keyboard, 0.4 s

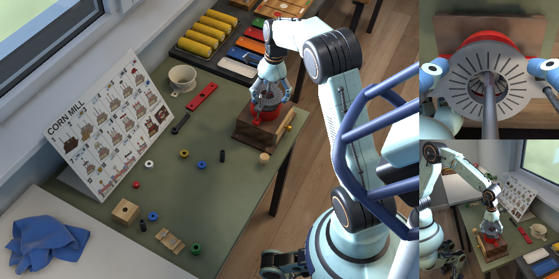R 199 1023 1014, 0 100 -1, 85 1 52, 94, tips 0 -55 147, 46 26 147, -49 28 147. Base. Camera 1190, 0 78 62, 100 0 0

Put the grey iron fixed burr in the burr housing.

> z11 thumb 0 -10 0 index 10 7 0 middle -9 6 0
